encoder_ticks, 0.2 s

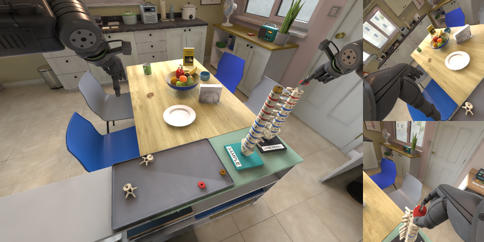R joints 90 77 -73 79 63 -68 74, 576 -569 385, 40 22 -89, 47 -88 0, 18, tips 13 17 105, 13 59 106, 6 37 57, -8 34 51, -18 34 46. L joints 132 35 -115 101 90 -67 65, 555 119 435, 0 0 -100, -100 0 0, 81, tips 13 10 103, 18 -89 104, 3 -90 105, -11 -90 102, -24 -88 86. Torso joints 740. Base. Head -8 44. Camera 135 -13 664, 71 -10 -70, -14 -99 0
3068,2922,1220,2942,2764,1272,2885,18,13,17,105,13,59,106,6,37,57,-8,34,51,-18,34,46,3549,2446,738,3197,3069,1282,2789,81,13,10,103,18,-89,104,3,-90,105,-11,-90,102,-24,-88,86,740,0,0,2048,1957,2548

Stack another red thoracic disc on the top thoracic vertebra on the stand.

3030,2936,1208,2958,2760,1315,2910,3,13,24,104,14,53,105,6,37,57,-8,34,51,-18,34,45,3549,2446,738,3197,3069,1282,2789,81,13,10,103,18,-89,104,3,-90,105,-11,-90,102,-24,-88,86,740,0,0,2048,1956,2548
